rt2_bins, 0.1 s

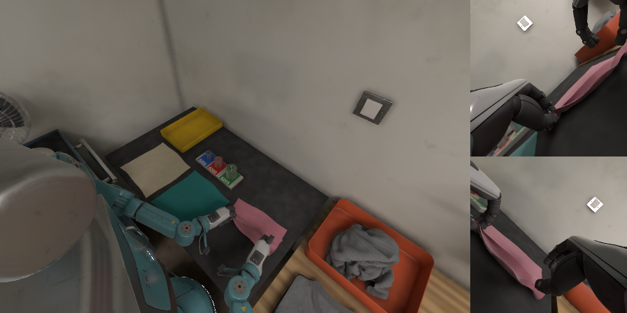R 478 -78 60, 52 18 -84, 79 27 55, 34, tips 15 22 125, 21 72 126, 4 72 125. L 451 101 24, 57 4 -82, -82 -5 -57, 0, tips 17 -41 123, 21 -56 125, 4 -55 124. Base. Camera 227 -239 903, 37 53 -76, 83 -56 1

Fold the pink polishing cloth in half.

0 136 130 130 126 132 126 164 128 128 128 128 128 128 128 128 128 128 128 128 128 128 128 255 128 128 128 128 128 128 128 128 128 128 128 128
